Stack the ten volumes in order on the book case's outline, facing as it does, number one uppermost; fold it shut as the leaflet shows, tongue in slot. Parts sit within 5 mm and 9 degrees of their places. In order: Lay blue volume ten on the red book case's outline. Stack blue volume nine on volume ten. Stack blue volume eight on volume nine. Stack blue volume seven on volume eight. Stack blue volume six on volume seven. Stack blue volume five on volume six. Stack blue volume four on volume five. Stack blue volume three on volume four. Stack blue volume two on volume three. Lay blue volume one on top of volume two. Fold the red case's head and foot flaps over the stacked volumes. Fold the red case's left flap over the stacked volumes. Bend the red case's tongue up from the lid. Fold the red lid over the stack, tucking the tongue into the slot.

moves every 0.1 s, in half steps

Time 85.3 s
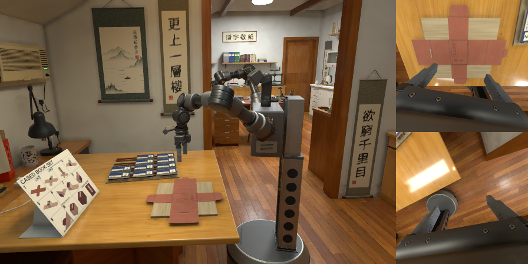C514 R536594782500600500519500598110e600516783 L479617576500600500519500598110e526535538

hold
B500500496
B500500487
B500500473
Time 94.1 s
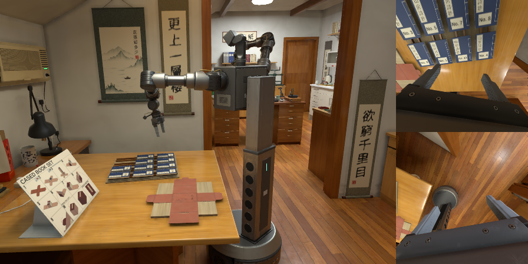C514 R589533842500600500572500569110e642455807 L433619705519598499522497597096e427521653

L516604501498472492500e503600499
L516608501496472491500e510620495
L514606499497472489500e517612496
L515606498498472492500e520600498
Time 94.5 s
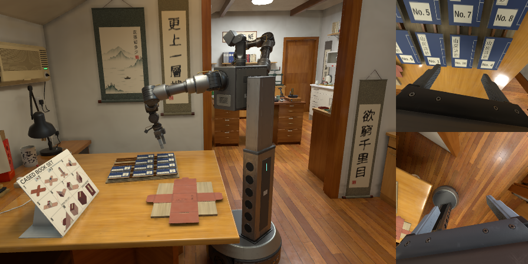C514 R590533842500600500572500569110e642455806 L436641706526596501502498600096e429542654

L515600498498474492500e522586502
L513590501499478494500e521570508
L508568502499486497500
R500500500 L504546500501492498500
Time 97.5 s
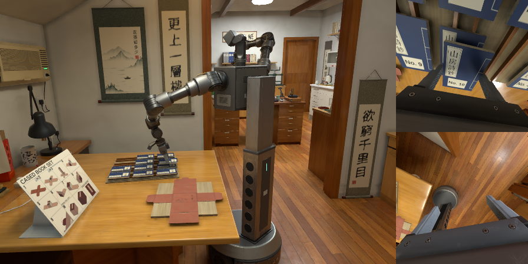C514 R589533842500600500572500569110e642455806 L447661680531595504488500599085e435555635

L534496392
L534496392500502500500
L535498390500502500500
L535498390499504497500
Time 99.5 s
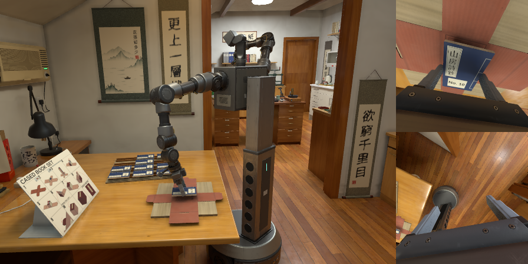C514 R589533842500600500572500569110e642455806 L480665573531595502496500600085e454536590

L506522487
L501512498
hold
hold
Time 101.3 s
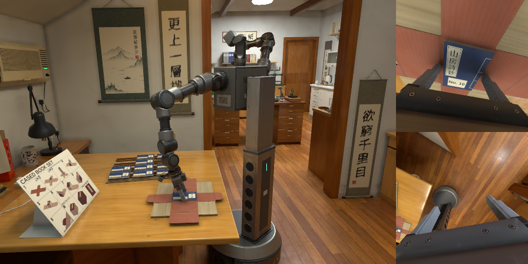C514 R589533842500600500572500569110e642455806 L480670572531595501497500600098e455543592

L499482502
L496466510
L485462535500498500500
L473466566500496500500
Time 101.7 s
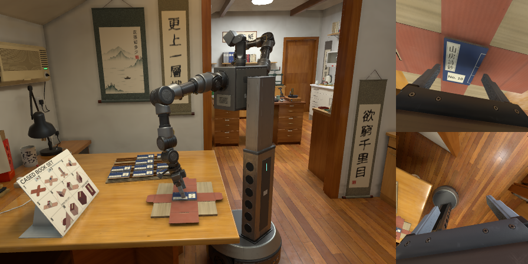C514 R589533842500600500572500569110e642455806 L479665575531595501496500600098e454537591

L463472587500496500500
L461476594500496500500
L459482597500496500500
L459486597
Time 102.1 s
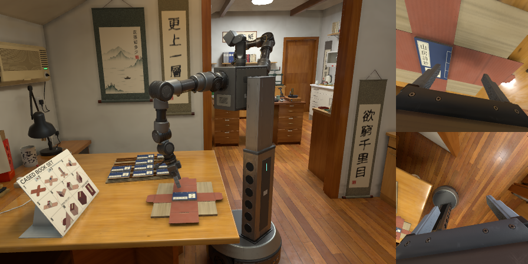C514 R589533842500600500572500569110e642455806 L471660594531595502493500600098e454530591

L459492597500496500500
L459496601
L457498600500496500500
L458500599501496498500
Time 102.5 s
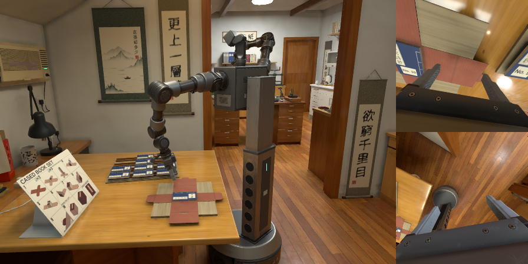C514 R589533842500600500572500569110e642455806 L462658615530595503491500600098e451533594

L459500597500496500500
L458502599500496500500e472532542
L458500599500496500500e472532546
L457500600500496500500
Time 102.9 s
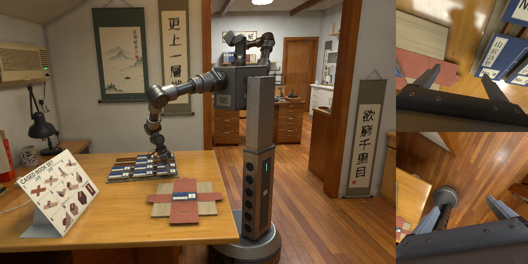C514 R589533842500600500572500569110e642455806 L453658635530595504488500599098e446540601

L465502591500496500500
L465506584500496500500
L475514555
L488522530
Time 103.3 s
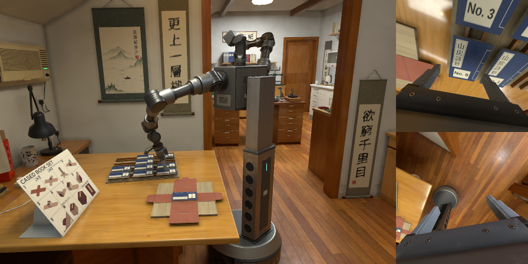C514 R589533842500600500572500569110e642455806 L447659650531595504486500599098e441547611

L496516510
hold
hold
hold
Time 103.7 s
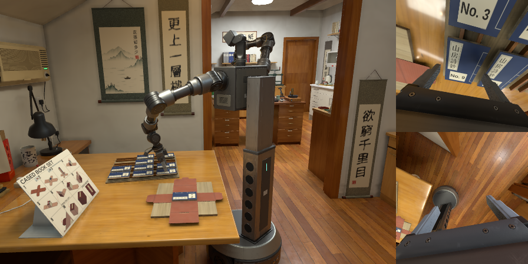C514 R589533842500600500572500569110e642455806 L446662653531595504486500599098e441549613

L500500500
L500508500
L501520498
L501526498
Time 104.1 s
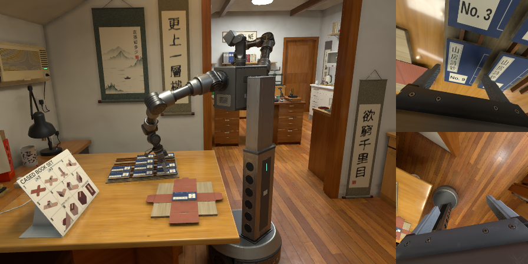C514 R589533842500600500572500569110e642455806 L446664653531595504486500599098e441550614

L502528501502498501500
L502522501
L501512498
hold
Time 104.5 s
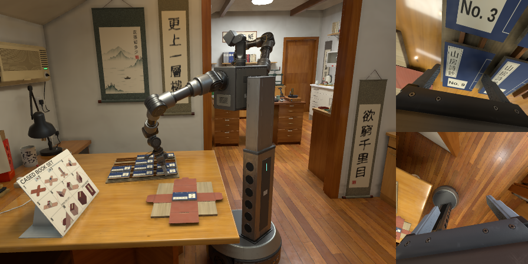C514 R589533842500600500572500569110e642455806 L446668653530595505485500599098e441553615

hold
L500500500500500500484
hold
hold
hold
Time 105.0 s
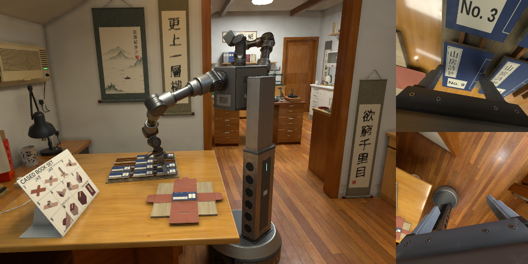C514 R589533842500600500572500569110e642455806 L446668653530595505485500599085e441553615

L500496500
L501480498
L504466490
L516466463500502500500
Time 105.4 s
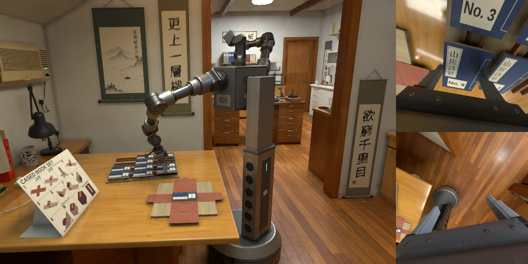C514 R589533842500600500572500569110e642455806 L447665652530595505485500599085e442550613

L530476432500504500500
L540486409500506500500
L542492401500506500500
L541494399500506500500
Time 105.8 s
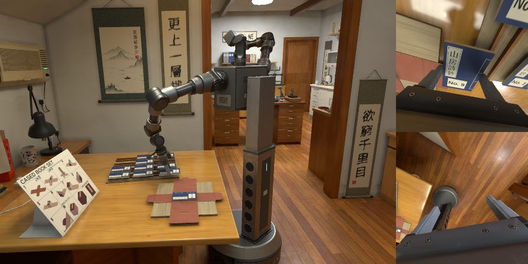C514 R589533842500600500572500569110e642455806 L455661632530595504489500599085e446542602

L541494399
L543494400500504500500
L543494400498506499500
L543496400500506500500
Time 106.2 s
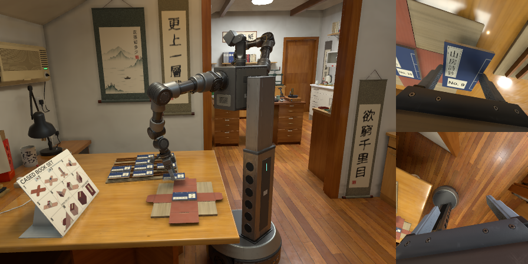C514 R589533842500600500572500569110e642455806 L464660612530595502493500600085e451535594

L542500401500504500500
L543506400500504500500
L540508400
L541512399500502500500
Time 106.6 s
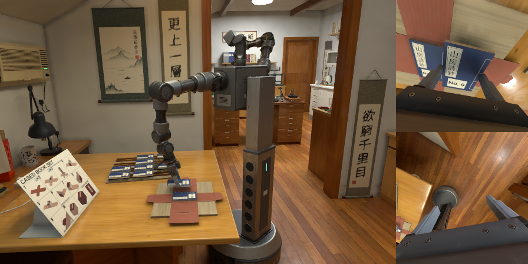C514 R589533842500600500572500569110e642455806 L472661591530595502495500600085e453532591

L542514401500502500500
L538516411
L532516426500502500500
L519522453
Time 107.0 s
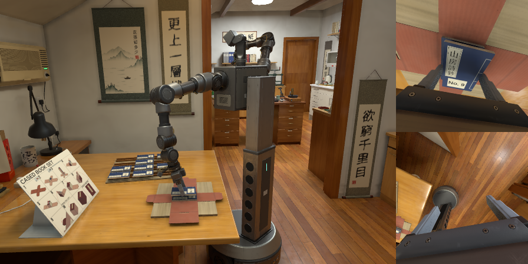C514 R589533842500600500572500569110e642455806 L480665574531595502496499600085e455536590

L508524479
L503518495
L501506498497500501500
hold
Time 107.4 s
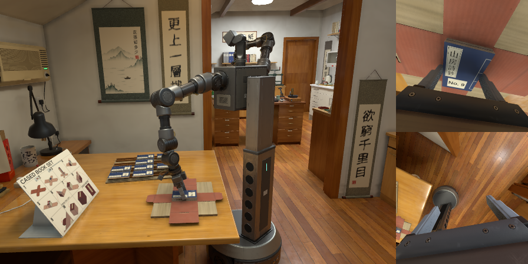C514 R589533842500600500572500569110e642455806 L480668572530595501496500600085e455541591

hold
hold
L500500500500500500514
hold
hold
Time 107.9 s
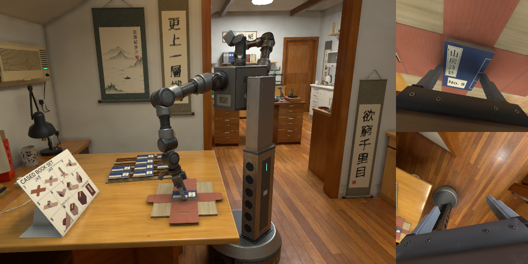C514 R589533842500600500572500569110e642455806 L480668572530595501496500600088e455541591

hold
L499490502
L497472505502500501500
L487464525501498503500
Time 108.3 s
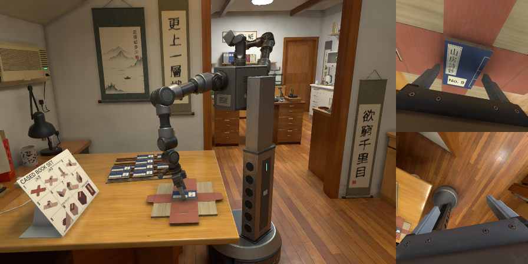C514 R589533842500600500572500569110e642455806 L480666573530595501496500600099e455538590

L471470555500498504500
L457480584500498507500
L450484596500498507500
L448488600499498509500
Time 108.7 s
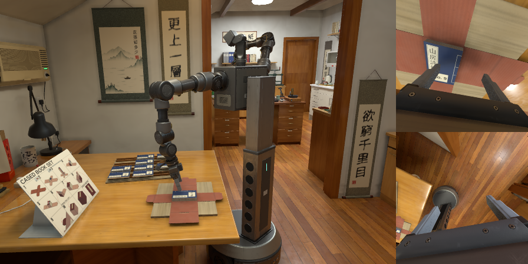C514 R589533842500600500572500569110e642455806 L472661588526597501495500600099e454530590

L446492598499498509500
L446496598501498510500
L446498598502498508500
L447500601499498509500
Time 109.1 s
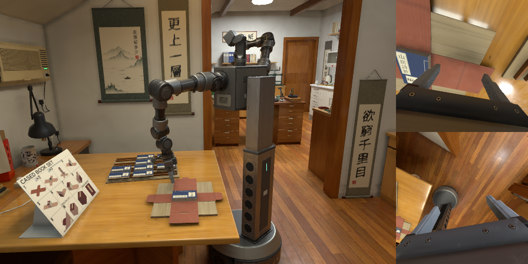C514 R589533842500600500572500569110e642455806 L461659608519598502494499600099e453530592

L448500600499498509500
L448500600499498509500
L447500597499498509500
L447502601499498509500
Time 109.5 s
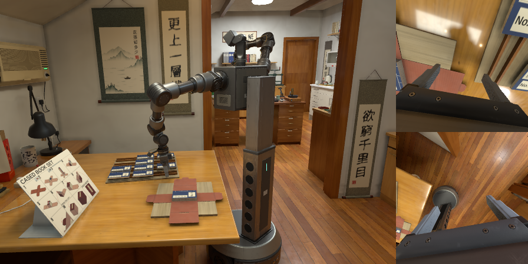C514 R589533842500600500572500569110e642455806 L450659629513599501492500600099e449537596

L448502600499498509500
L448500600499498509500
L446500598499498509500e471540558
L446500598499498509500
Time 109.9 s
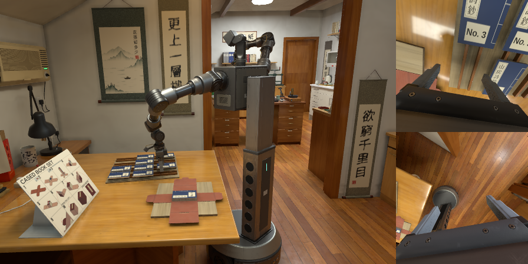C514 R589533842500600500572500569110e642455806 L439659649507600501491500600099e444546606

L447500601499498509500
L448500600499498509500
L447500601499498509500
L447500597498498511500
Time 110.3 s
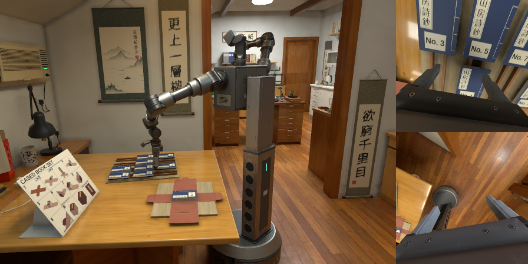C514 R589533842500600500572500569110e642455807 L428659670501600500489500599099e439554621

L448500600498498511500e479526588
L448500600499498509500e480522593
L448498600499498509500e484518594
L448500600499498509500
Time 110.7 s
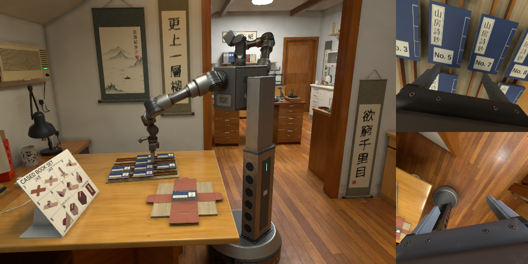C514 R589533842500600500572500569110e642455806 L419660687495600500488500599099e435559640

L446500598498498511500
L446500598498498511500
L447498601498498511500
L449500598499498509500
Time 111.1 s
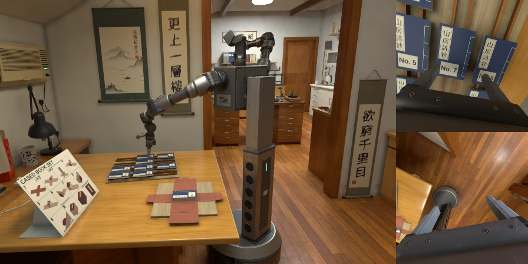C514 R589533842500600500572500569110e642455806 L407660708489599498486500599099e435562662

L452500590499498509500
L461508570499498509500
L475518544
L488522519
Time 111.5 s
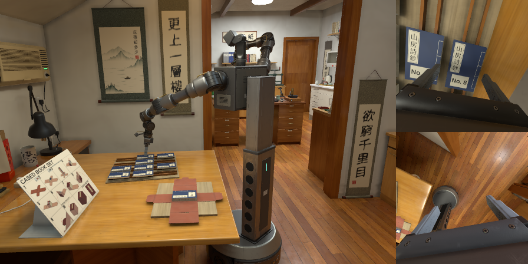C514 R589533843500600500572500569110e642455806 L398661726483599497485500599099e439564683

L495512504501500503500
hold
hold
hold
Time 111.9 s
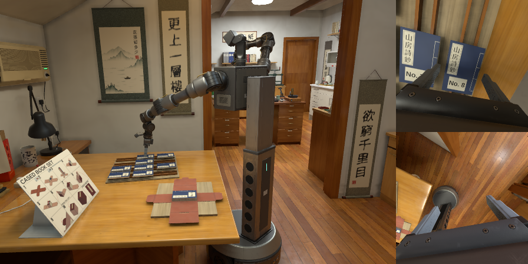C514 R589533842500600500572500569110e642455806 L398663726482598497485500599099e440565684

L500512500
L500522500
L500528500
L497524501501500498500
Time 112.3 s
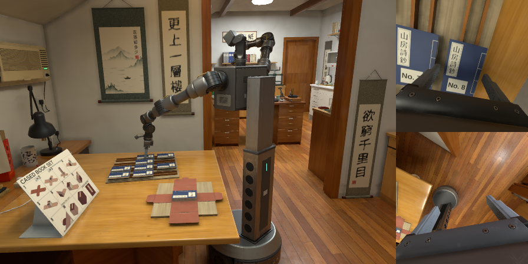C514 R589533842500600500572500569110e642455806 L398666726482598498485500599099e442567686

L500516500
hold
hold
hold
L500500500500500500483
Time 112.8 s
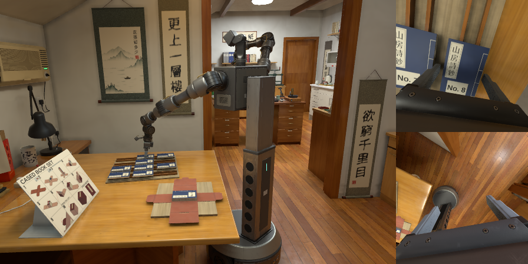C514 R589533842500600500572500569110e642455806 L398668726483599498485500599099e444568689

hold
hold
hold
L500496500
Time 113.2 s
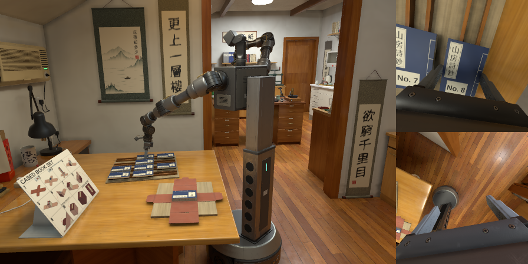C514 R589533842500600500572500569110e642455806 L398669726483599498485500599085e444568689

L501480498
L505464489e470474458
L521466459500502500500
L538478427
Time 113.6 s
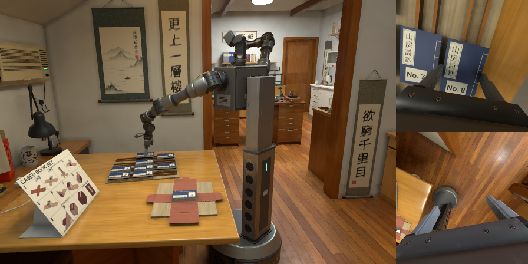C514 R589534843500600500572500569110e642455806 L399663723483598498486500599085e439564679

L550490404
L553494399501502498500
L554498397
L554498397498502499500e498484388
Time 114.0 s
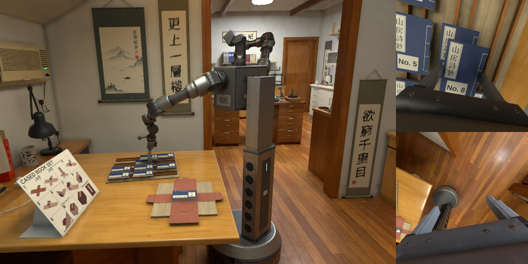C514 R589533842500600500572500569110e642455806 L410662703483599498487499599085e435563653

L555496400500502500500e503480396
L555496400500502500500e508478399
L554496397500502500500e513476402
L553498399501504498500
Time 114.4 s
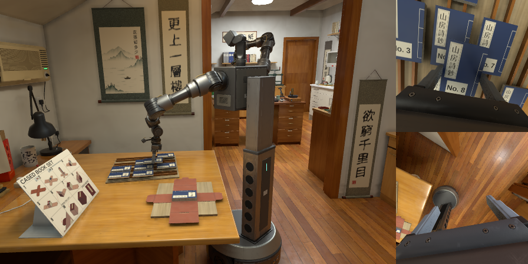C514 R589533842500600500572500569110e642455806 L421661683482598498488500599085e437559632

L555498400
L554498402
L555496400498502499500
L554496397
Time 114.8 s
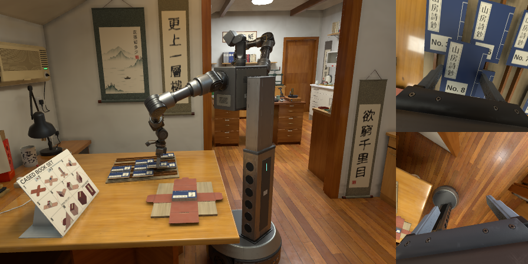C514 R589533842500600500572500569110e642455806 L432660662483599499490500600085e442552614

L553496399500502500500
L552498400500502500500
L554498402500504500500
L554496402
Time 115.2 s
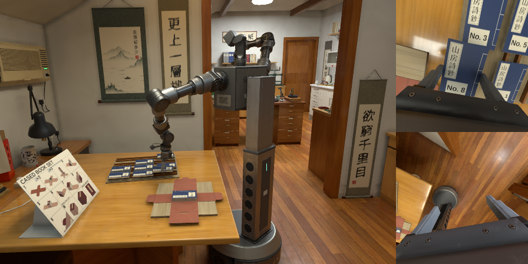C514 R589533842500600500572500569110e642455806 L443660641483599499492500600085e448543600

L555496400
L555496400500502500500
L554496397
L553496399502502501500
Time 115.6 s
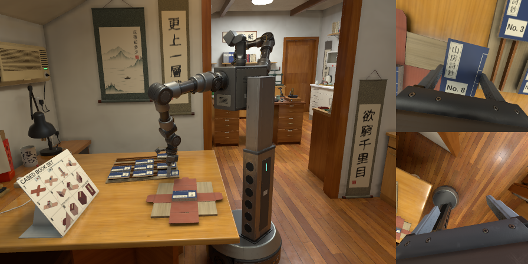C514 R589533842500600500572500569110e642455806 L455659620483599499494500600085e452534592

L553498399502502501500
L552500400500502500500
L554504402500502500500
L554506402500502500500
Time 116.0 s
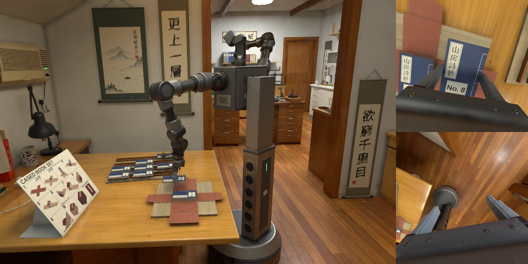C514 R589533842500600500572500569110e642455806 L466659599483599499495500600085e455531590

L554510402
L551512402
L548514410500502500500
L542516420e515552498
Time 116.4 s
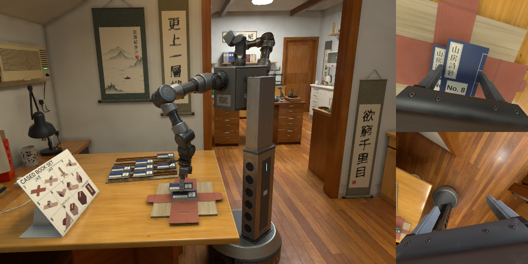C514 R589533842500600500572500569110e642455806 L475661582483599500496500600085e457539588

L529522450
L511526479
L504518493
hold
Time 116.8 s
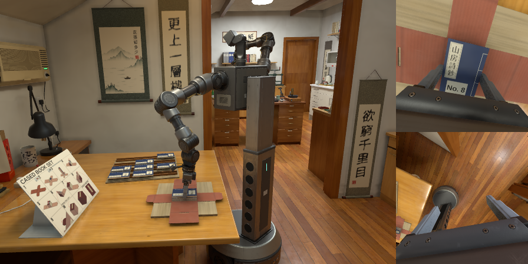C514 R589533842500600500572500569110e642455807 L480666573483599500497500600085e459547588

hold
hold
L500500500500500500513
hold
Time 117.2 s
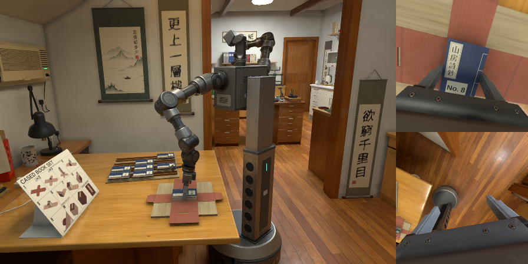C514 R589533842500600500572500569110e642455807 L480666573483599500497500600087e459547588

hold
hold
L499488502
L500472504
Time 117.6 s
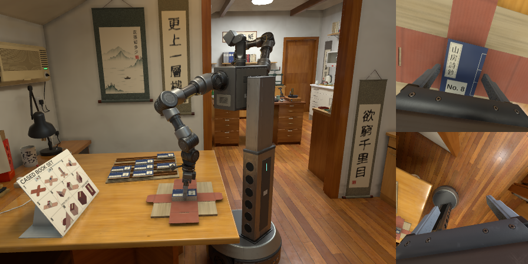C514 R589533842500600500572500569110e642455807 L480665573483599500497500600098e459546588

L486466522
L466474554499498497500
L451484580
L442490594500498496500
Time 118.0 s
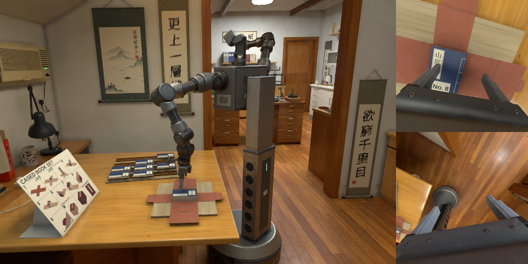C514 R590533842500600500572500569110e642455806 L474660582484599499496500600098e456536589

L441492595502498497500
L441494595502498497500
L442496594500496496500
L442498594
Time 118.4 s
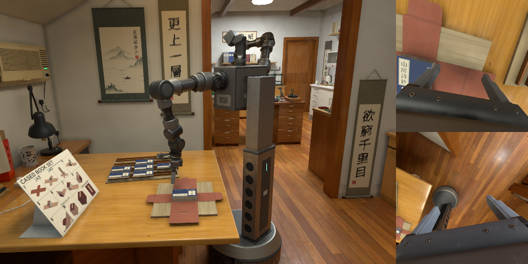C514 R589533842500600500572500569110e642455806 L462659602487599499494500600098e454529590

L442500594499498497500
L441502595499498497500
L441502593499498497500
L442502594500498496500
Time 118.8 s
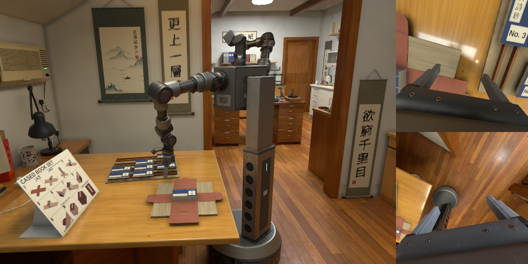C514 R589533842500600500572500569110e642455806 L450659621488599499492500600098e452533593

L442500594
L442500594499498497500
L443500592499496497500
L441502595e470546557
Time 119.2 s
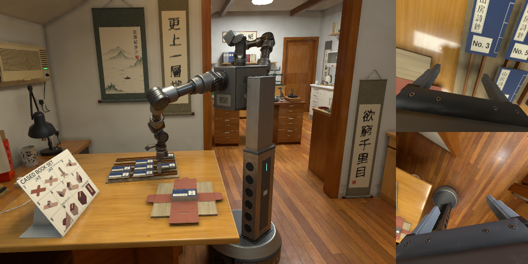C514 R589533842500600500572500569110e642455806 L436659643491600499490500599098e447542600

L442502594499498497500e468542563
L441500595499498497500e469542570
L442500594499498497500e472540572
L442500594501498498500e473538578
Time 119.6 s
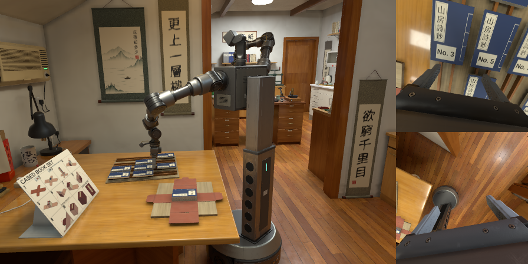C514 R589533842500600500572500569110e642455807 L424659663493600499489500599098e441550614

L441500595501498498500e475534583
L442500594499496497500e476530589
L442500594e479526595
L442500594501498498500e481520599
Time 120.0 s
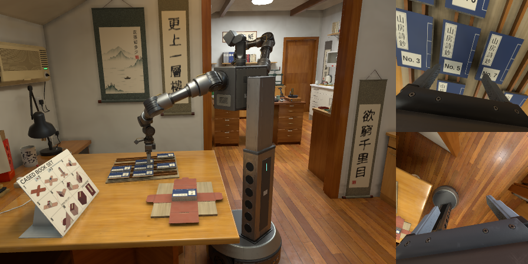C514 R589533842500600500572500569110e642455806 L413659680495600499487500599098e436557633

L443502592501498498500
L446504587501498498500
L458510568499498497500
L474518543
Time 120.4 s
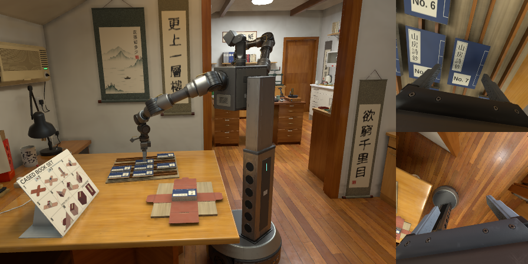C514 R589533842500600500572500569110e642455806 L402661698497600499485500599098e434560654

L488520519
L495512504
hold
hold
